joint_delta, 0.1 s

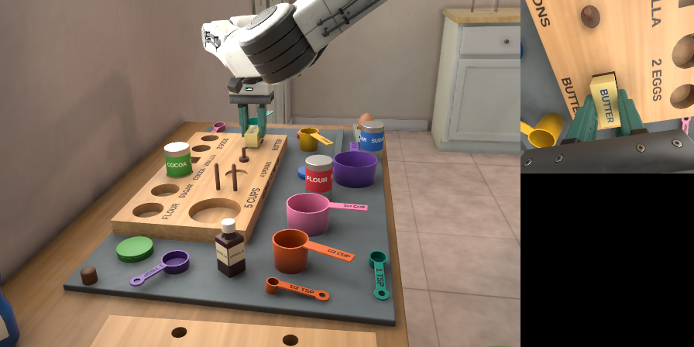R joints -27 57 91 89 -57 -89 27, 744 -203 74, 0 0 -100, 100 0 0, 31. Torso joints 526. Base. Camera 502 810 436, 20 -89 -41, -98 -20 -4

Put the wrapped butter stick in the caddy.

R499493505492507508505499 B500500500
